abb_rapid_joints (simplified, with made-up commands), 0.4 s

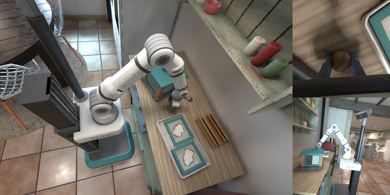R joints 2 34 116 0 30 -159, 531 -18 23, 0 0 -100, -40 -92 0, 42. Torso joints 530. Base. Camera 124 -370 880, 24 46 -86, 96 -27 13
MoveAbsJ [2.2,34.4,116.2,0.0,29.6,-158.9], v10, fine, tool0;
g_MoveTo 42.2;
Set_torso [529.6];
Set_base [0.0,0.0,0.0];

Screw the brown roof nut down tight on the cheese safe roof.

MoveAbsJ [1.2,25.9,114.5,0.0,39.7,-161.3], v200, fine, tool0;
g_MoveTo 32.4;
Set_base [0.1,0.0,0.0];
